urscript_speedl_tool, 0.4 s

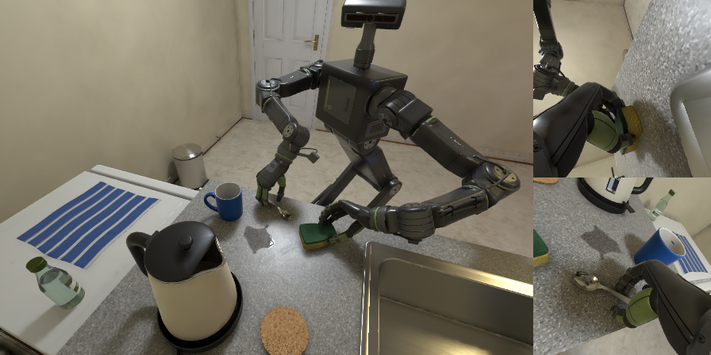R 22 544 564, 6 99 -8, -84 0 -55, 27, tips 15 25 124, 24 68 125, 6 67 125, -10 41 66, -21 39 60. L 174 535 436, -73 67 -9, 12 0 -99, 34, tips 15 -18 125, 21 -68 126, 4 -67 126, -13 -59 121, -27 -60 109. Camera 559, 0 62 78, 100 0 0

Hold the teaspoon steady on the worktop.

speedl(in_tool([0.000, 0.000, 0.000, 0.00, 0.00, 0.00]), a=5) # right
rq_move(216) # right
set_thumb([0.000, 0.011, 0.000]) # right
set_index([0.000, -0.013, 0.000]) # right
set_middle([0.000, -0.014, -0.001]) # right
set_ring([0.000, 0.000, 0.000]) # right
set_little([0.000, 0.000, 0.000]) # right
speedl(in_tool([0.000, 0.000, 0.000, 0.00, 0.00, 0.00]), a=5) # left
rq_move(204) # left
set_thumb([0.000, 0.000, 0.000]) # left
set_index([0.000, 0.000, 0.000]) # left
set_middle([0.000, 0.000, 0.000]) # left
set_ring([0.000, 0.000, 0.000]) # left
set_little([0.000, 0.000, 0.000]) # left
